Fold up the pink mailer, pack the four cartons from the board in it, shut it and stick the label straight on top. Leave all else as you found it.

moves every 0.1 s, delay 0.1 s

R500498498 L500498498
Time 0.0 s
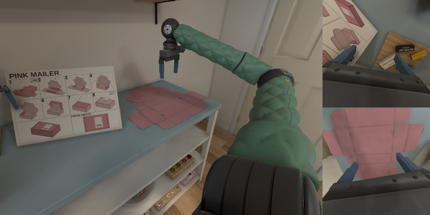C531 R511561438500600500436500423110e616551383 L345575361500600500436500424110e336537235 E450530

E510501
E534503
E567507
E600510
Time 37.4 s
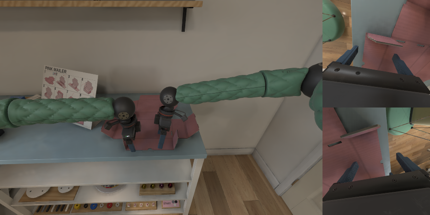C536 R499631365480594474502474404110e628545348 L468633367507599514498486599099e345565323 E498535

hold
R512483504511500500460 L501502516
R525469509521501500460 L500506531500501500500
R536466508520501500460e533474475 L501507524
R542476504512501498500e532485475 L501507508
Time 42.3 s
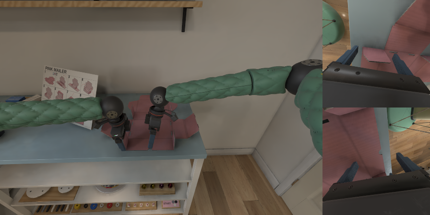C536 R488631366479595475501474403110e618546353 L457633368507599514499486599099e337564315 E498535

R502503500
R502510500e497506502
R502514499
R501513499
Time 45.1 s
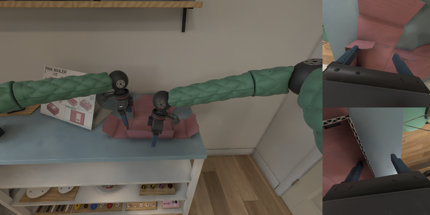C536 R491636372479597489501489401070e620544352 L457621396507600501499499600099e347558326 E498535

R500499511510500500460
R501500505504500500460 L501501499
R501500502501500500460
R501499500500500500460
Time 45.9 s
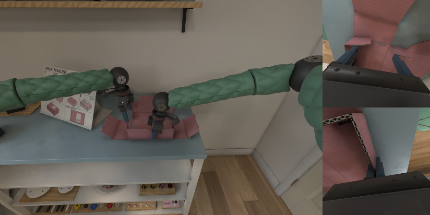C536 R491637376480598500501500400003e619542353 L457618401507600499499501600099e349557328 E498535

R501506499 L502503548492500500500
R501507499 L502514545493500500500
L501528531495500501500e532516522
L501543513e519521512
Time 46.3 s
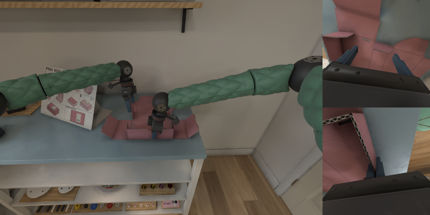C536 R490637376480598500501501400003e619543353 L457621420508599487499513599099e361559338 E498535

L500540501500500500500e509520505
L500522497e506517503
L500501499e505505503
hold
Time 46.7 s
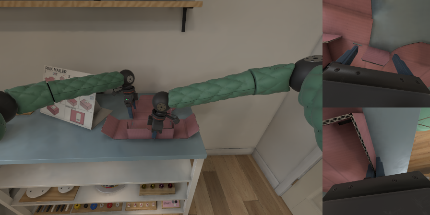C536 R490637376480598500501501400003e619543353 L457633422507599486499514599099e365565340 E498535

hold
L501499497
L500499493
L500496492
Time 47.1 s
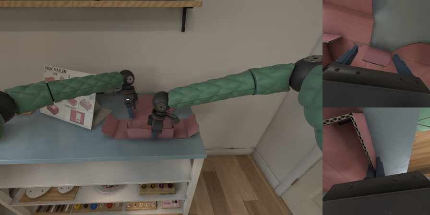C536 R490636376480598500501501400003e619542353 L457633421507599486499514599099e364564340 E498535

L500493493
L501491494
L501490494
L501488492
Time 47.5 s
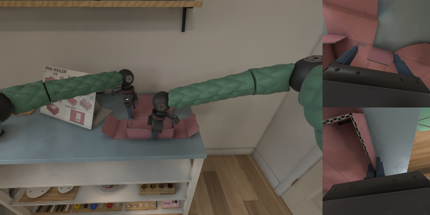C536 R490636376480598500501501400003e619542353 L457631419507599487499513599100e362564338 E498535

L500487490
L500485487
L501486484
L501486481
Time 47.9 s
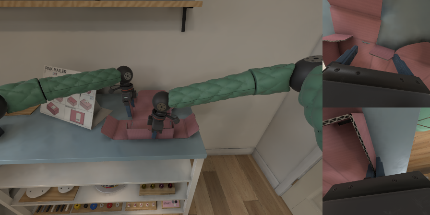C536 R490636376479598500502500400003e619543353 L457625415507599488499512599101e360561337 E498535

L501488479498500500487
L501491479499500500500e496498497
L501495481501500500478e496497497
L501499481502500500500
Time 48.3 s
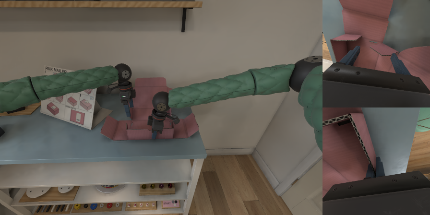C536 R490637376480598499503500400003e619543353 L457620409507599489499511599079e356559334 E498535

L501502480503500500488
L501504481504500500500
L501506482504500501500
L500508483503500501500
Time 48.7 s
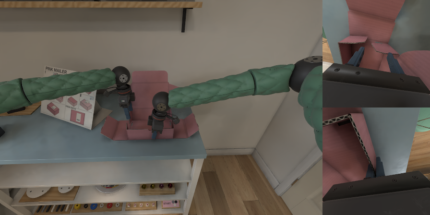C536 R490637376480598499503500400003e619543353 L457620402507600497499503600066e351558331 E498535

R500506501 L500509484502500500500
R500503502 L500508488
R500500502500502500523 L500507492500500500500
L500506495
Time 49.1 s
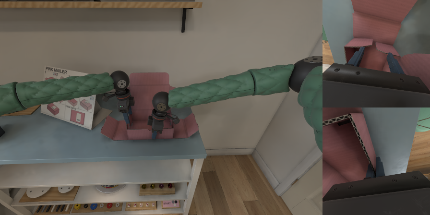C536 R490636377479598499503500400003e619543353 L457622397507600501499499600065e348560328 E498535

R501500500
hold
L501503498
hold
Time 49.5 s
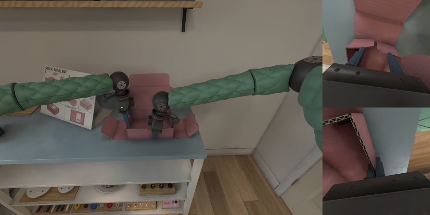C536 R490636376480598499502500400003e619543353 L457623396507600501499499600065e348560327 E498535

hold
hold
R502494499
R506475498e506488496
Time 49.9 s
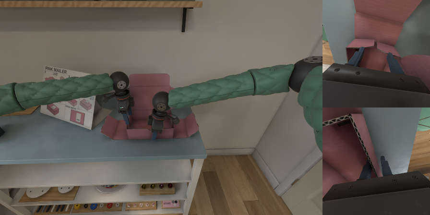C536 R491637376480598499501500400026e619543353 L457623396507600501499499600065e348560327 E498535

R511454498e513478491
R515444500500501500500e517476488
R518450500499504500500e518481487
R524465503497513501500e522487485
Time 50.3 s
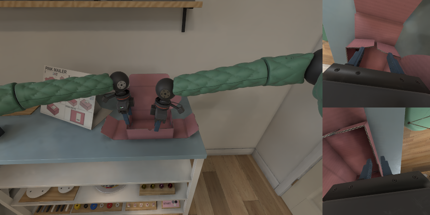C536 R495618376479598500500500400026e624534349 L457623396507600501499499600065e348560327 E498535

R529482505495523501500
R533491507493529501500
R534495506493530501500
R536496506493530501500e524502483
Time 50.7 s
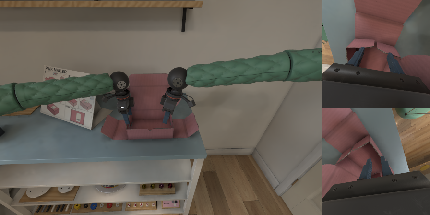C536 R507611379478598499466492406026e635530341 L457623396507600501499499600065e348560327 E498535

R536496507493529501500e524500482
R535496507493529501500e521501483
R536497508493530501474
R539500510493529501500
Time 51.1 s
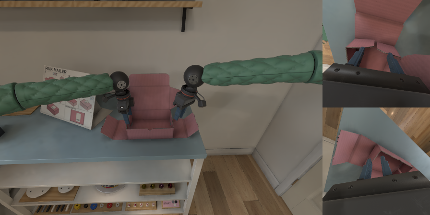C536 R522610382476597500430482431026e647529332 L457622396507600501498499600065e347560327 E498535

R543503513492527503500
R546507516492525505500e525514478
R550510520492525506500e526515476
R550511520492525506500e522516478
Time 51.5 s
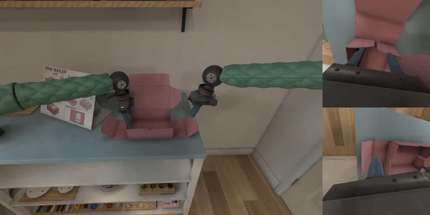C536 R541612389470595499410472466000e659533322 L457623396507600501498499600065e347560327 E498535

R545515519492524506500e518518482
R524527514494517505500e507519495
R500539508497509505500e495521510 Le505501504
R482548503499504504500e487523520
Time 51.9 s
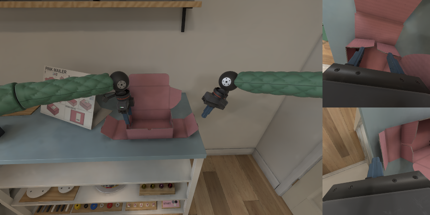C536 R555621396462592499408462497000e667539313 L457622396507600501499499600065e347559327 E498535

R476546500500501503500e485521522
R483529498501500502500
R493509498
hold
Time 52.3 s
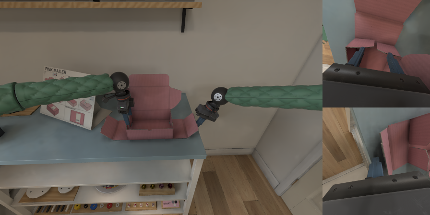C536 R549638396458591499409458499000e663548319 L457623396507600501498499600065e347559327 E498535

hold
hold
hold
R498498499
hold
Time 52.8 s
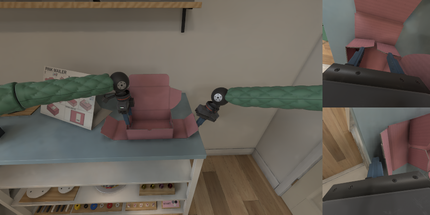C536 R549638396458591500409458499000e663548319 L457623396507600501499499600065e347559327 E498535

R498498499
hold
hold
hold
R494500502500499500500
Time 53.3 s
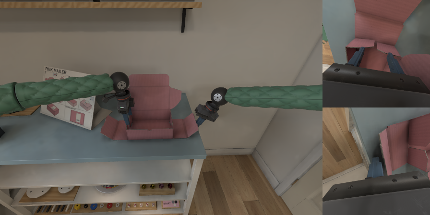C536 R548638396458591500409458499000e663548319 L457623396507600501499499600065e347559327 E498535

R488501504500498500500
R486500502
R488497500
R490494499
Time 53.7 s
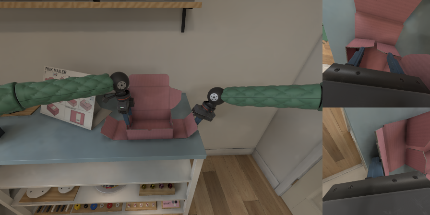C536 R544639398458591499409458497000e661549322 L457623396507600501499499600065e347559327 E498535

R490492499
R489492498
R489491498e491496509
R491489499
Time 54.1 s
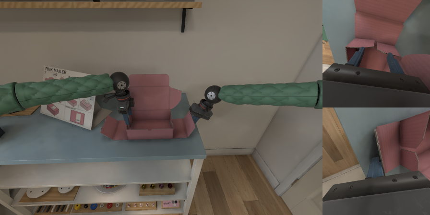C536 R540636397458591499410458497000e659548324 L457623396507600501499499600065e347559327 E498535

R493486499
R492483499
R490481499
R486479499
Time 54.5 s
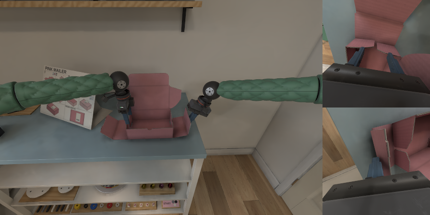C536 R537630397458591499409458497000e657544325 L457622396507600501498499600065e347559327 E498535

R483478499500500500514
R482481499e485491513
R482486499500500500528
R482489498
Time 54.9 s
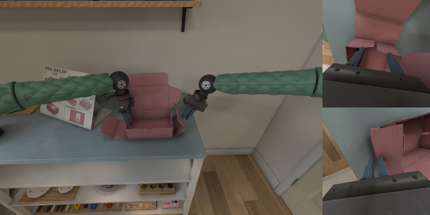C536 R530622397458591499409458497023e654540327 L457622396507600501498499600065e347559327 E498535

R482492498500500500512
R481496498
R481499499500500500506
R482501499
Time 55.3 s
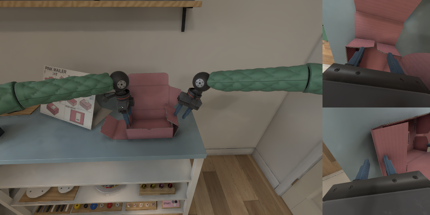C536 R523620397458591498409458497046e650538331 L457622396507600501499499600065e347559327 E498535

R483501498
R487501498501500497500e482496514
R490501499501500494495
R490503500503500492500
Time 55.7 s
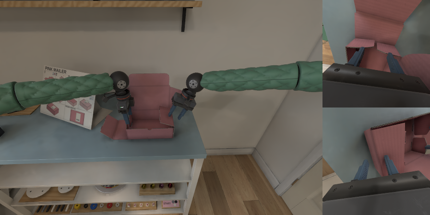C536 R517621397461592499408461497045e645537335 L457623396507600501499499600065e347559327 E498535

R489506501506500491493
R489507503510500489500
R491508504513501487500
R494510505516503485500
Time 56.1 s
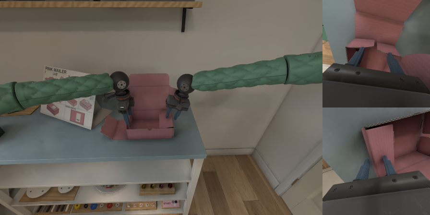C536 R513623398474596509404474494038e636531341 L457623396507600501499499600065e347559327 E498535

R497513506517504485500e464481517
R498515505517503487500e466488516
R499517505517503490504e473497514
R501519505517503494500e481507512
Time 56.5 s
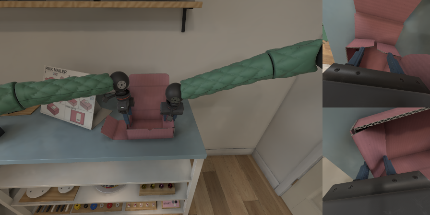C536 R511629401494594533400495495039e624522346 L458623396507600501499499600065e348559327 E498535

R501517506516502497492e488512510
R504509503510501499500
R506503500504500500479
R507499500
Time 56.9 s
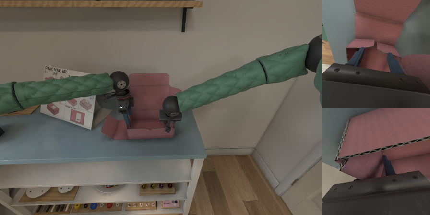C536 R512635402499587549400500497032e619524349 L458622396507600501499499600065e348559327 E498535

R505497499501500500490
R505498499500500500490
R504498499500500500490 L500501497499499500460
R503498499500500500491 L496487494499494499460
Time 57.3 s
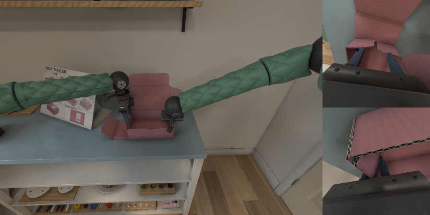C536 R514635403498587550400500496016e621525348 L457622396507600501499499600065e348559327 E498535

R501498499501500499493 L491473491498487498460
R500498499501500499493 L487474492497479497500
R502498499500500500494 L484483494496472496460
R510499499500501500495 L484491496495469495475e487501487
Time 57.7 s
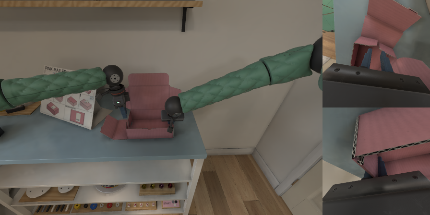C536 R514635402498587550400500496010e622524348 L453614393511599500475503597025e344557323 E498535

R518499500500501500495 L484493497495468495500e488500487
R521499500500500500495e519512493 L485494498496469496500
R522498500e523521492 L484495498496469496500
R523499499 L481498498494469494500
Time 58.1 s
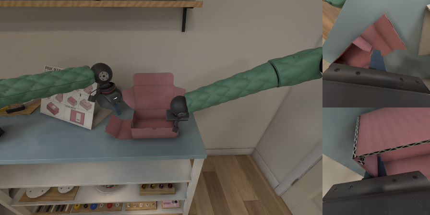C536 R521635403499587550400501497009e628526345 L446612392518598500434512575000e337556315 E498535

R521499500 L477500500493470493500
R513499500 L474505501492470493500
L474508501491470493500
L476510501491471492500e488508482
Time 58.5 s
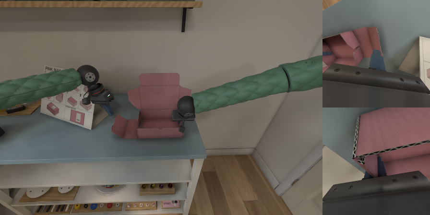C536 R528635403499587550400501497008e636530341 L436613392528596499411526537000e329559306 E498535

L479513502492472492500e490508485
L492524502494479494500e496513493
L506537501496487495500e503521503
L520544502499495495500e510520513
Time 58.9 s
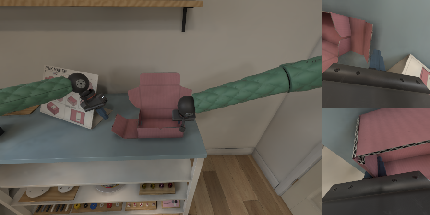C536 R528635403499587550400500497008e637531341 L430622394538593501407538500000e325563299 E498535

L525549500500498496500
L518529500
L506509499
L501498498
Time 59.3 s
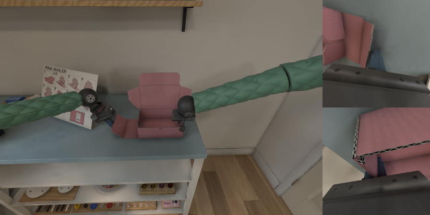C536 R528635403499587550400501497008e636529340 L437638394542591501409542496000e328569302 E498535

hold
hold
hold
R502499499
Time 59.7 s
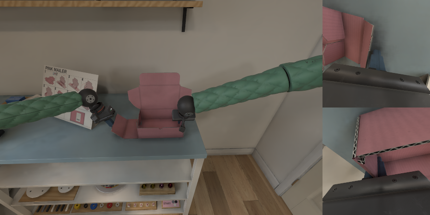C536 R528635403499587550400501497008e636530341 L437638394542591502409542497000e328569302 E498535

R503499499
R503499499 L501498499
hold
hold
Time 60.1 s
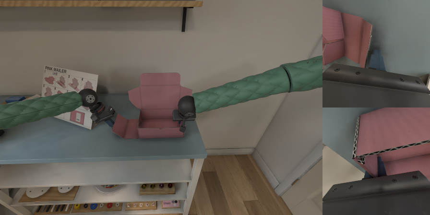C536 R529635403499587550400501497008e637530340 L437638394542591502409542497000e328569302 E498535

L502498500
L506499501
L511499502
L512498502
L511495501
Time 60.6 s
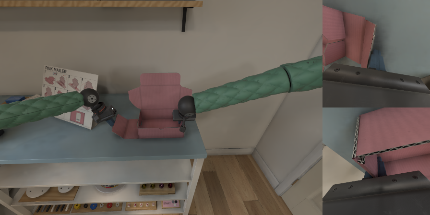C536 R529635403499587550400501497008e637530340 L439638395542591502409542497000e329570304 E498535

L511493499
L511491499
L512491499
L512490500
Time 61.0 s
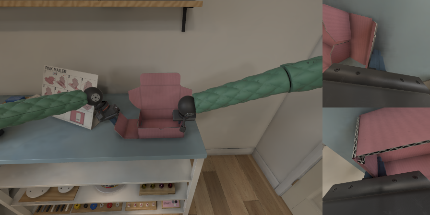C536 R529635403499587550400501497008e637530340 L443636395542591502409542497000e331570306 E498535

L510488500
L508486499
L509484499e506494509
L511481499500500499500
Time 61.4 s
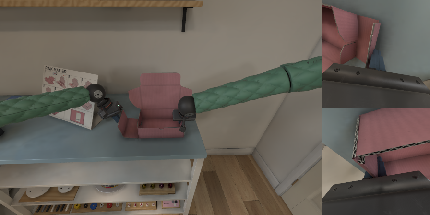C536 R529635403499587550400500497008e637530340 L447632395542591502409542497000e332568308 E498535

L515479500
L518480499500500500514
L520481499
L518485500500500500528
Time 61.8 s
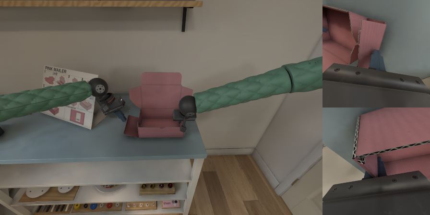C536 R529635403497587550400499497008e638530340 L453624395542591501409542497000e334565312 E498535

L518489500
L519493500500500499513
L519496500
L518499500500500500506
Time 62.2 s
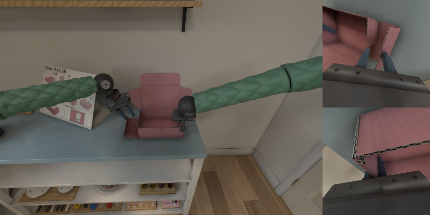C536 R529635403499587550400501497008e636530340 L460620395542591501409542497040e338564316 E498535

L518501499e514500515
L516502499
L513501500501500503500
L510502500501500506494
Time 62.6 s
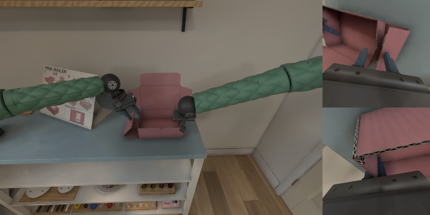C536 R529635403499587550400501497008e636530340 L467620396542591501409542497046e342564320 E498535

L510502501503500508500
L511503502505500509492
L511505503509499511500
L509507504513498514500
